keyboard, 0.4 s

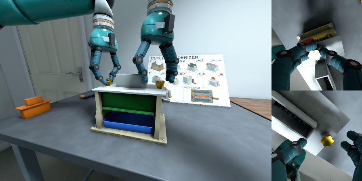R 51 26 256, -4 100 -1, 90 4 43, 73, tips 0 -29 146, 12 66 146, -12 57 147. L -98 37 313, -1 100 1, 62 0 79, 10, tips 0 13 143, 12 -8 145, -12 -20 147. Base. Head 29 14. Camera 188, 0 24 97, 100 0 0

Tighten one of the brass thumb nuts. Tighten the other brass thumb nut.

R> x32 index 0 -32 1 middle 0 -42 3 L> x10 thumb 0 2 3 index 0 9 -7
